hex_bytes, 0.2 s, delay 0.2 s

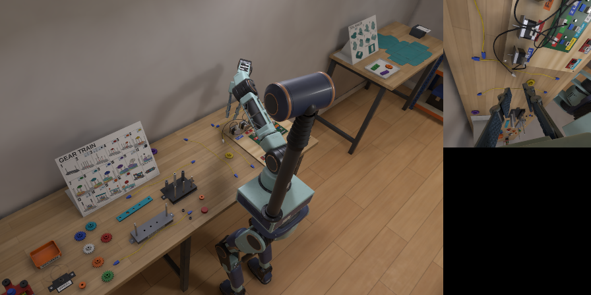R 171 1225 1484, -16 86 -48, 94 -1 -34, 32. Base. Camera 1384, 7 71 70, 100 -9 0

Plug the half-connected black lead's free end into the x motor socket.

88A7F190A82E7AC849C4B800800800
